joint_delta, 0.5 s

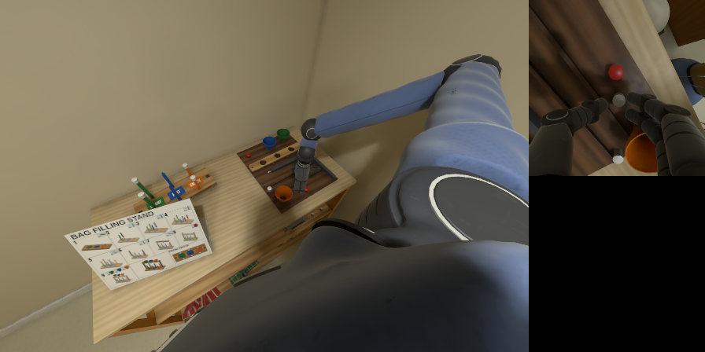R joints 89 74 -125 121 -59 -18 -11, 484 -484 63, 0 0 -100, -80 60 0, 29, tips 0 -27 177, 15 25 178, -15 26 178. Torso joints 921. Base. Head -31 53. Camera 118 -48 868, 51 -31 -80, -52 -85 0

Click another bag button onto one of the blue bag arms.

R445490526478525487489501t500500500i500500500m500500500 T501
